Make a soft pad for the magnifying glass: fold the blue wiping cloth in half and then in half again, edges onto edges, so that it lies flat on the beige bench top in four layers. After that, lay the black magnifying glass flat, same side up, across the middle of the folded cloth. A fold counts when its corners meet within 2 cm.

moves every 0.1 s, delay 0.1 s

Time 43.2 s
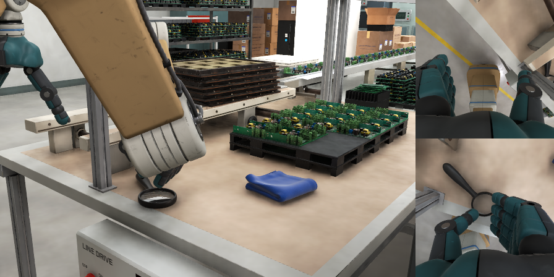C516 R475584467503600499595497468040t500466680i543532684m514532684r486532684l457532684e487542389 L393562495500600500600500508157t500597680i543407683m514407683r486407683l457407683e364510417

R499502499t500479500i500519500m500519500r500519500l500519500
R499502499t500479500i500519500m500519500r500519500l500519500
R499503499t500483500i500516500m500516500r500516500l500516500
R499503499
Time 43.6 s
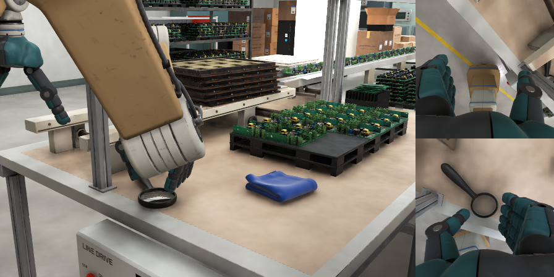C516 R475586467503600499595497468087t500443681i543556684m514556684r486556684l457556684e486542388 L393562495500600500600500508157t500597680i543407683m514407683r486407683l457407683e364510417

R499502499
hold
hold
hold
R500508499500499500500
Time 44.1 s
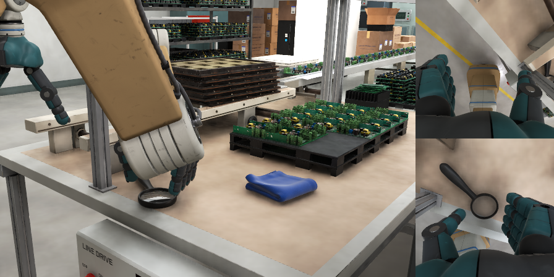C516 R475587467503600499595497468093t500439681i543559684m514559684r486559684l457559684e486542388 L393562495500600500600500508157t500597680i543407683m514407683r486407683l457407683e364510417

R501517499500497500500t500499500
R501518498
R500513499
R499510499501499499500
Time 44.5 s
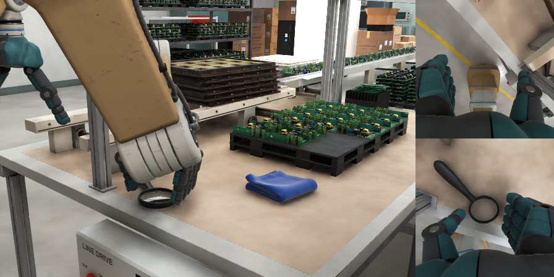C516 R476593467503600499596497471094t500439681i543559684m514559684r486559684l457559684e485543386 L393562495500600500600500508157t500597680i543407683m514407683r486407683l457407683e364510417

R499508499
R499504499
R500504498t500498500
R500504498499501499500
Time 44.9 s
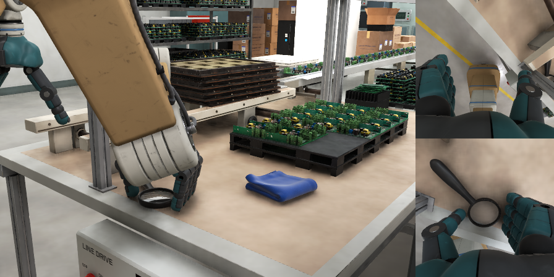C516 R475596467502600500596498472093t500440680i543559684m514559684r486559684l457559684e484544386 L393562494500600500600500508157t500597680i543407683m514407683r486407683l457407683e364509417

hold
Rt500497500
Rt500502500i500498500m500498500r500498500l500498500
Rt500505500i500495500m500495500r500495500l500495500
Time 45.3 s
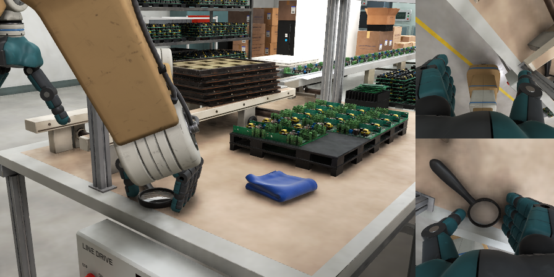C516 R475596467501600500596499472092t500440680i543558684m514558684r486558684l457558684e485544386 L393562494500600500600500508157t500597680i543407683m514407683r486407683l457407683e364509418

hold
Rt500506500i500495500m500495500r500495500l500495500
Ri500495500m500495500r500495500l500495500
Rt500506501i500495500m500495500r500495500l500495500
